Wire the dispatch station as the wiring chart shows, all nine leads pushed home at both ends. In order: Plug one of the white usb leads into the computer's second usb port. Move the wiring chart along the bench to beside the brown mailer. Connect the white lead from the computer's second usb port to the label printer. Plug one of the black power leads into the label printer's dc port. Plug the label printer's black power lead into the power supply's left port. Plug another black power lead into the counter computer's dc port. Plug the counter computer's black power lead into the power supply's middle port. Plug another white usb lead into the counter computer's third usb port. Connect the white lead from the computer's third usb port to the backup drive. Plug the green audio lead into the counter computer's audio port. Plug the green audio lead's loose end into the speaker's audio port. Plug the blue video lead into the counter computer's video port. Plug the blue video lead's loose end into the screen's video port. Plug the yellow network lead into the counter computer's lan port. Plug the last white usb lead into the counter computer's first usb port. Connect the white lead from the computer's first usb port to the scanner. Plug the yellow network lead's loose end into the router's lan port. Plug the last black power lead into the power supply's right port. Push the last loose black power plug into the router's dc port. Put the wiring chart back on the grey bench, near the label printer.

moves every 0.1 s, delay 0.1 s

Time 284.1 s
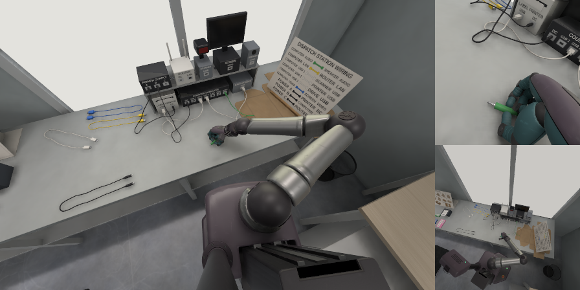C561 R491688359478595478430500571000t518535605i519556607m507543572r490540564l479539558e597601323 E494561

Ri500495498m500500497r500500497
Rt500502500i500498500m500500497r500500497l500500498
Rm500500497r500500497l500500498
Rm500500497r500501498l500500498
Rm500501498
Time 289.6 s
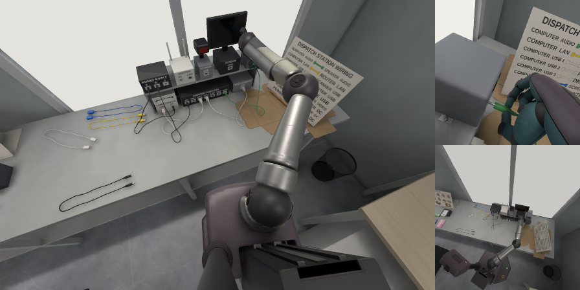C561 R549640453491596528595499533000t518535606i520555608m507545563r490543556l478542551e559584344 E494561

hold
Rt501508496i500493495
Rt502509495i501491494
Rt502508496i501493495
R500499500
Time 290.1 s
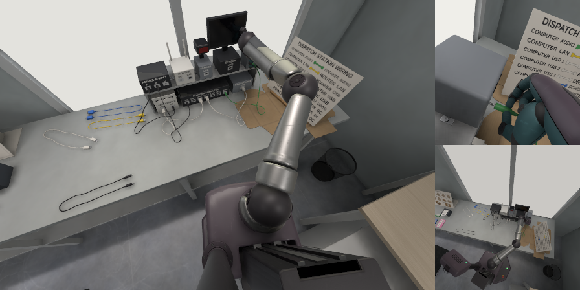C561 R549640453491596528595499533000t518535606i519555608m507545562r490543556l478542551e559584344 E494561

R498498502t502512494i502489493m500499501
R496498505t502516491i503486490
R494498507t503518489i503484488
R491498508t503520488i502481486
R492499509t505520487m500501499
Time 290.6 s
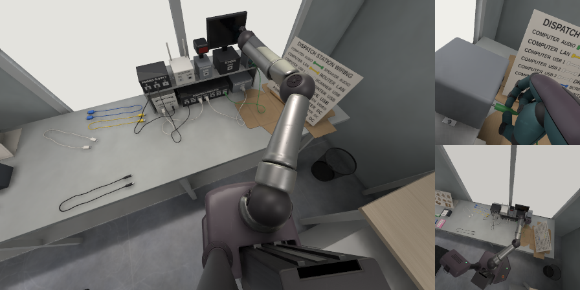C561 R548640455491596528595499532000t517536606i519555608m507544563r490543556l478542551e556585346 E494561

R493499509
R493499508
hold
hold
Rt504519488
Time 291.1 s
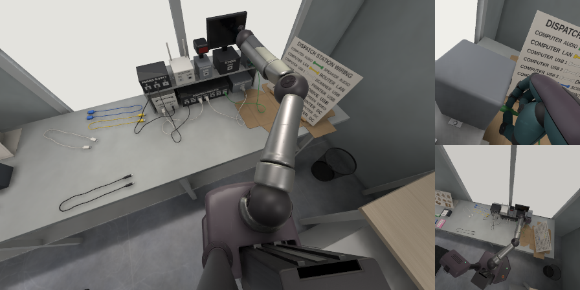C561 R547640457491596528595499532000t516536606i519555608m507545562r490543556l478542551e554586347 E494561

hold
hold
R499499499e503503501
R502499496
R503499495500499500500
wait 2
